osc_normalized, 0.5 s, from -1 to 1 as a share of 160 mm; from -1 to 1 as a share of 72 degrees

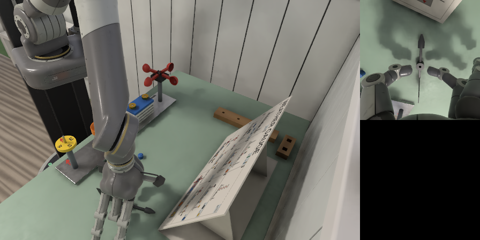R 603 -18 26, -1 0 -100, 59 -81 0, 33, tips 0 -30 158, 30 125 157, 0 27 160, -30 125 157. Base. Camera 954 -140 665, -57 47 -68, 61 79 4

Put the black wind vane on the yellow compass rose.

[0.003, 0.002, -0.110, 0.003, -0.007, 0.000, 0.71, 0.000, 0.039, 0.000, 0.000, 0.000, 0.000, 0.000, -0.035, 0.002, 0.000, 0.000, 0.000, 0.000, 0.000, 0.000]
